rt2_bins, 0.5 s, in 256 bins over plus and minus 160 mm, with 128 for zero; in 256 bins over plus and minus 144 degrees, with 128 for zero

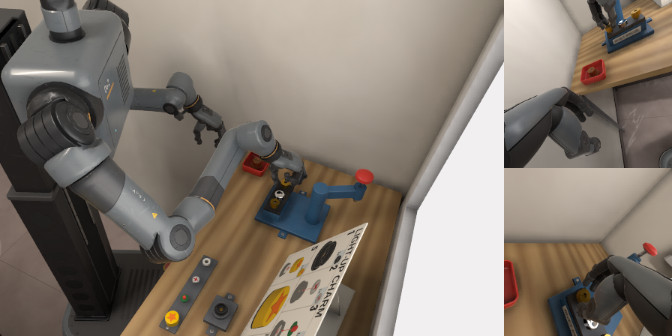R 553 32 86, 1 -1 -100, 99 13 1, 32, tips 17 23 123, 26 71 125, 6 71 125, -13 40 64. L 314 236 44, -10 -1 -99, -99 -5 10, 40, tips 17 -18 123, 26 -75 124, 6 -75 125, -13 -40 67. Base. Camera 386 -759 932, 6 70 -71, 100 -2 6

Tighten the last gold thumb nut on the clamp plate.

0 128 127 128 128 128 180 171 128 128 128 128 128 128 128 128 128 128 127 129 128 128 128 128 128 128 147 128 128 128 128 128 128 128 128 128 128 128 128 128 128 128
